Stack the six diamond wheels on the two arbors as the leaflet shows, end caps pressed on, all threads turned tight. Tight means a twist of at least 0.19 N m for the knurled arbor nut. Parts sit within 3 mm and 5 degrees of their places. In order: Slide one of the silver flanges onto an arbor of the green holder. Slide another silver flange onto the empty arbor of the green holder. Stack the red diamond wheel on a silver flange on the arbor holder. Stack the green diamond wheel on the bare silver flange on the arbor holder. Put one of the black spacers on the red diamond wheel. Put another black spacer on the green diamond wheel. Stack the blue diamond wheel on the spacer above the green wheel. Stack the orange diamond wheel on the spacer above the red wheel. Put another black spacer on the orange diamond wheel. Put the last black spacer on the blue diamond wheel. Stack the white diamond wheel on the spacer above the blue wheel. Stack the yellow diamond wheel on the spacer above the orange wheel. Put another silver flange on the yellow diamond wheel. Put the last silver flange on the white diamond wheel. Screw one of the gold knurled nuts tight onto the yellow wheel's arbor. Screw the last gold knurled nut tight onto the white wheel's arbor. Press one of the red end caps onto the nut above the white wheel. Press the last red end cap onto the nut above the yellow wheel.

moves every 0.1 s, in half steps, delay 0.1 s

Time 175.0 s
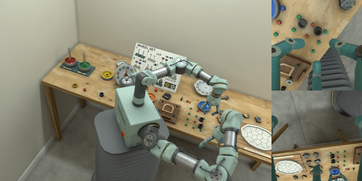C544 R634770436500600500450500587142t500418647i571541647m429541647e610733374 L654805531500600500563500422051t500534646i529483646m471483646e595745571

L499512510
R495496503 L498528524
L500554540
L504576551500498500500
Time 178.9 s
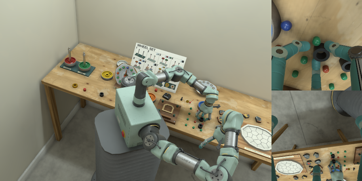C544 R634771436500600500450500587142t500418647i571541647m429541647e610734374 L656844548500600500564500423032t500525647i519489646m479486647e594769579

Lt500492497i493504497m508508496
hold
hold
L496484502m506508497
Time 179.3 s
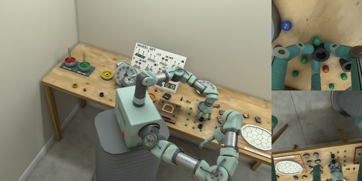C544 R634771436500600500450500587142t500418647i571541647m429541647e610734374 L656844548500600500564500423025t500524646i512493642m481486645e594769579

L496470502500498500500
L496454502500492500500
L495446503500484500500
L492438506500472500500m505509497
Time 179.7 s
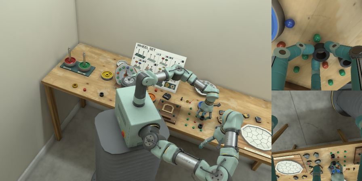C544 R634771436500600500450500587142t500418647i571541647m429541647e610734374 L656839548500600500566500425025t500524646i512493642m481486646e594767579

L490434512500462500500
L486438517500456500500
L483444523500452500500
L481454526500452500500m505510497
